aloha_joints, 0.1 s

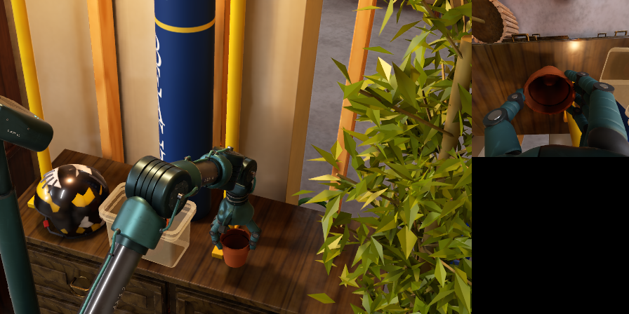R joints -52 43 80 0 57 -102, 430 521 130, 0 0 -100, -90 44 0, 78, tips 0 -51 144, 35 30 146, 12 44 147, -12 47 147, -35 33 147. Camera 242 -829 1437, 11 79 -60, 99 -10 4
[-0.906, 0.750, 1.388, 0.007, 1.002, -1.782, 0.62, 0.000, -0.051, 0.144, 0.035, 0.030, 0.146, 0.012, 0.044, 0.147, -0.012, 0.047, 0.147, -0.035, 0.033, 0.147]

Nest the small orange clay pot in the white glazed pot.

[-0.929, 0.702, 1.397, 0.008, 1.041, -1.759, 0.51, 0.000, -0.036, 0.144, 0.035, 0.027, 0.146, 0.012, 0.034, 0.146, -0.012, 0.041, 0.147, -0.035, 0.025, 0.146]
